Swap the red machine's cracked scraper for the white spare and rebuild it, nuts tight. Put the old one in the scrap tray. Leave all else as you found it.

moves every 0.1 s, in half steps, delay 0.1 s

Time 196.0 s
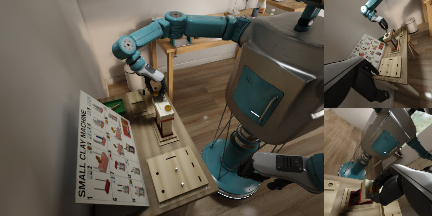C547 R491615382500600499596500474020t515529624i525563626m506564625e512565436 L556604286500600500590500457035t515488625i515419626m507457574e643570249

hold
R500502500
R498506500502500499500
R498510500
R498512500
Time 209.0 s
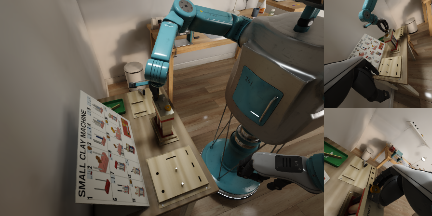C547 R490619382500600501499499600021t515528624i524563626m507564625e517551418 L556605286500600500590500457035t515488625i515419626m507457574e643570249

R500492500500478500500t500499500i500502500
R500488500500432500500t500498500i500502500m500503500
R500488500500394500500t500493500i500509500m500507500e505458550
R500494500500382500500i499508500m500507500e504460569
R500500502500382498500t500496500
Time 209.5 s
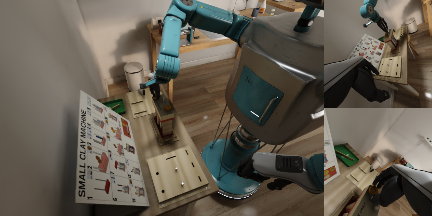C547 R490617381499600501457499590029t515524624i525568626m507568625e518546424 L556605286500600500590500457035t515488625i515419626m507457574e643571249

R500500500500382498500t500499500e505480594
R500500500500382498500
R502498500500382498500e511506609
R502500500500384498500e517512611
R500500500500388498500
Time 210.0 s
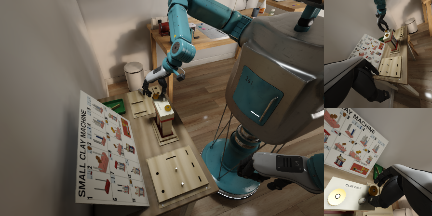C547 R490617381500600501400500503038t515520624i524574626m507573625e519543449 L556605285500600500590500457035t515488625i515419626m507457574e643570249

R498502500499394498500
R498504501498408500500e515524559
R498506501498422500500
R498506500500426498500t500503500i500495499m500497500
R498508500500428498500t500505500i500493499m500495500e492550517
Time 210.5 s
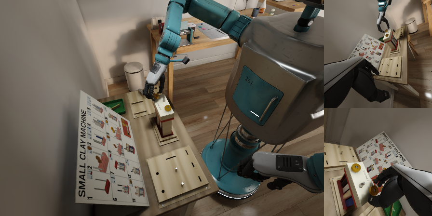C547 R491617381499600501437500422038t515520624i524574626m507573625e523548468 L556604286500600500590500457035t515488625i515419626m507457574e643570249

R498508500500428500500t500505500m500495500e487572513 Le500500500
R498508501500426500500t500504500i500496500m500494500e483582502
R498504500500416500500t500504500i500496500m500494500e478584480
R500504500500402500500t500504500i500496500m500494500
R500502500498416500500t500504500i500496500m500494500
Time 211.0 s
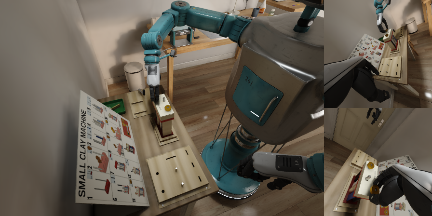C547 R490619381500600501501501400025t515526624i524566625m507566626e519566468 L556604286500600500590500457035t515488625i515419626m507457574e643570249

R502500499498456500500t500502500i500499500m500498499
R502500500t500509498i499498499m500497498
Rt501515496i499495498m499495497
Rt501516495i499494498m499493497
R500500500502522500500t501516495i499493498m500491497
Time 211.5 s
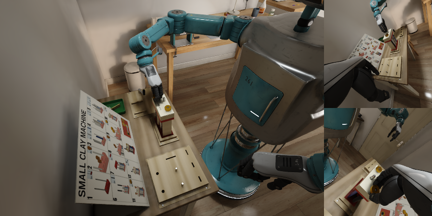C547 R490619382500600500538500408021t515527624i523564625m506564625e516570462 L556604286500600500590500457035t515488625i515419626m507457574e643570249

R500500500501560502500t501511497i500495499m500494498
R500500500500588502500e525470553
R502500500500592502500i499495499m500493498
R502500500500586500500t501513497i499494499
R500500500498582500500t502515496i498493498m500491497
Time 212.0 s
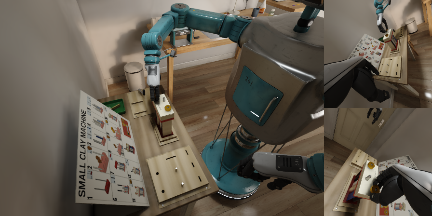C547 R490619382499600502477501403020t514528624i524563625m506564626e521564471 L556604286500600500590500457035t515488625i515419626m507457574e643571249

R500502500498582500500e503470497
R502502500500582500500
R502502500502588500500
R500502502501600502500e477482439
R500502502500612502500
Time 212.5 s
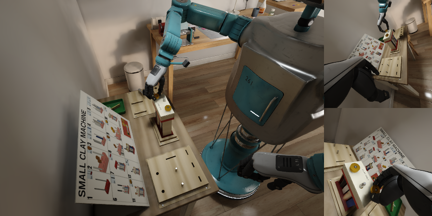C547 R490619381500600501421501439020t514528624i523563625m507564626e520559468 L556604286500600500590500457035t515488625i515419626m507457574e643570249

R500502500500618502500
R500502500502620500500e475492389
R500500500502620500500
R502502500502620500500e497474388
R502502500502620500500e512450388 Le502494500
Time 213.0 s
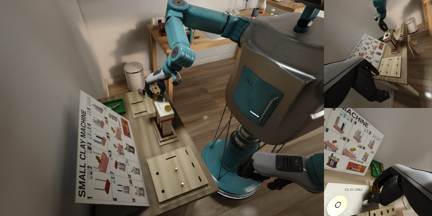C547 R490619381500600500408500540020t514528624i523563625m507564626e514557443 L556605286500600500590500457035t515488625i515419626m507457574e643571249

R502500500502620500500t504515496e520458396 Le500500500
R502500500502620500500e519482412 Le500506500
R500500500500604500500t501510498i499495499m500494498e512502439
R500498500500560502500t499503500i500499500m500499500
R500496500500520500500t499500500i500501500m500501500
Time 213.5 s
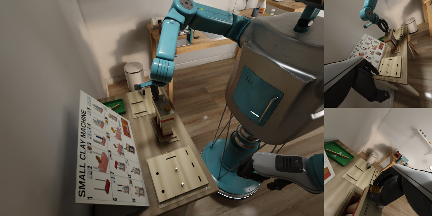C547 R490619382500600501490499600020t516528624i523563625m507563626e518550419 L556605285500600500590500457035t515488625i515419626m507457574e643571249

R500494500t500499500i500502500m500502500
R500492500500484500500t500499500i500502500m500502500
R500488500500442500500t500498500i500502500m500502500
R500488500500402500500t500493499i500506500m500508499e506458546
R502492500500384500500i500507500e505458565
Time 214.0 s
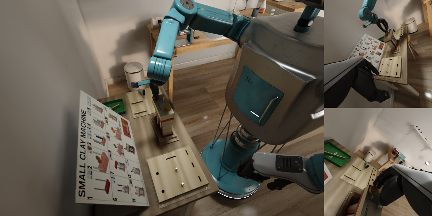C547 R490618381500600501481499598025t515525625i524566625m507566626e518548420 L556604285500600500590500457035t515488625i515419626m507457574e643570249

R502498500500380498500t501496500e504468579
R500500500500380498500
R500500502500382498500e507488600
R502500500500382498500
R502500500500384500500
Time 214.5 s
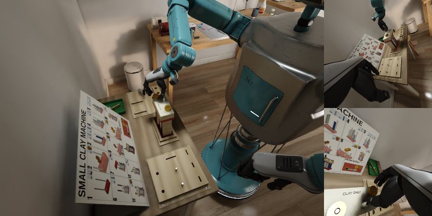C547 R490617381500600501404500528038t515520624i524573625m507574625e519541442 L556604286500600500590500457035t515488625i515419626m507457574e643571249

R500500500500388500500e517524605
R500502502500392498500
R498504500500406498500e515520559
R498506501499422498500
R498506500498428500500t500502500i500499500m500499500
